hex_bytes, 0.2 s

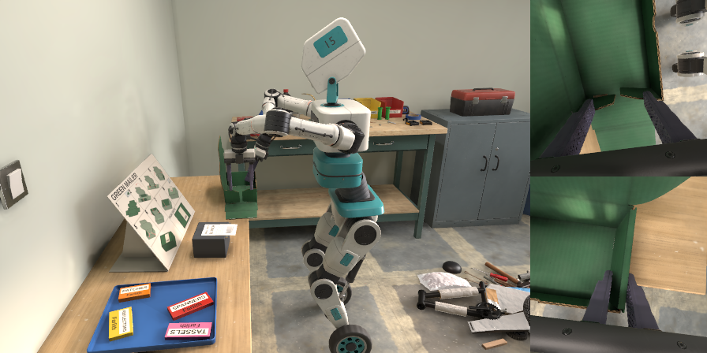R -104 659 1705, -42 90 -5, -6 2 100, 21. L -121 620 1496, -1 100 0, 100 1 4, 78. Base. Camera 698, -1 36 93, 100 3 0

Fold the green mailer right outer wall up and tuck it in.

8138127E97F780580DE7E800800800800800800648800800800
